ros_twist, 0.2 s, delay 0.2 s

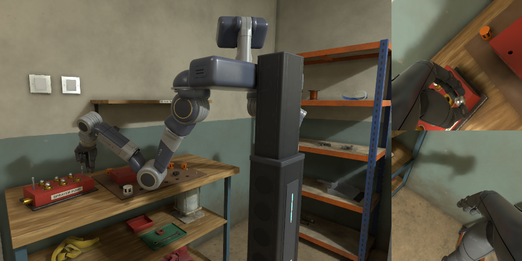R 231 -663 114, 0 0 -100, 100 0 0, 96, tips 15 -12 123, 21 106 124, 4 106 125, -13 107 122, -28 104 102. L 512 400 109, 0 0 -100, -99 11 0, 14, tips 15 -32 124, 23 -60 125, 6 -60 125, -10 -41 58, -22 -41 52. Base. Camera -487 698 398, 74 -66 -13, -67 -74 0

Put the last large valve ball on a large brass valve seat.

right_twist: {linear: {x: 0.001, y: 0.002, z: 0.001}, angular: {x: 0.00, y: 0.00, z: 0.00}}
right_gripper: {position: 0.096}
right_thumb: {thumb_x: 0.000, thumb_y: 0.000, thumb_z: 0.000}
right_index: {index_x: 0.000, index_y: 0.000, index_z: 0.000}
right_middle: {middle_x: 0.000, middle_y: 0.000, middle_z: 0.000}
right_ring: {ring_x: 0.000, ring_y: 0.000, ring_z: 0.000}
right_little: {little_x: 0.000, little_y: 0.000, little_z: 0.000}
left_twist: {linear: {x: 0.059, y: 0.061, z: -0.064}, angular: {x: -0.01, y: 0.00, z: 0.22}}
left_gripper: {position: 0.000}
left_thumb: {thumb_x: 0.000, thumb_y: 0.000, thumb_z: 0.000}
left_index: {index_x: 0.000, index_y: 0.000, index_z: 0.000}
left_middle: {middle_x: 0.000, middle_y: 0.000, middle_z: 0.000}
left_ring: {ring_x: 0.000, ring_y: 0.000, ring_z: 0.000}
left_little: {little_x: 0.000, little_y: 0.000, little_z: 0.000}
cmd_vel: {linear: {x: 0.000, y: 0.000}, angular: {z: 0.00}}
